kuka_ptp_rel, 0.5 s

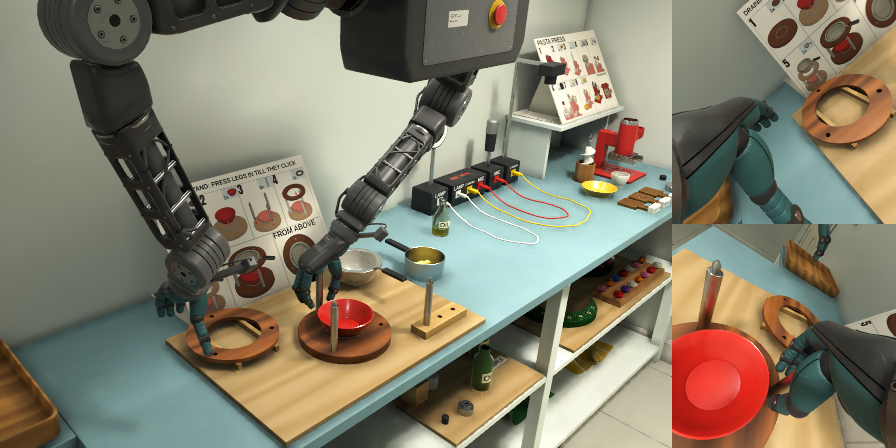R joints 27 14 -109 89 -6 -38 47, 148 116 849, 0 1 -100, 31 95 1, 32, tips 15 23 125, 24 70 126, 7 71 126, -10 41 65. L joints -43 88 -49 110 -74 -40 144, 123 434 920, 0 0 -100, -98 18 0, 96, tips 15 26 115, 21 -120 115, 4 -120 117, -13 -121 113. Torso joints 700. Base. Camera -708 892 1538, 66 -63 -41, -69 -73 2

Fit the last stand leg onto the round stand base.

R: PTP_REL {A1 0.90, A2 0.92, A3 0.11, A4 3.35, A5 1.18, A6 -2.15, A7 -0.84}
R: GRIP(33.1)
R: SET_ring({ring_x 0.0, ring_y -0.1, ring_z 1.0})
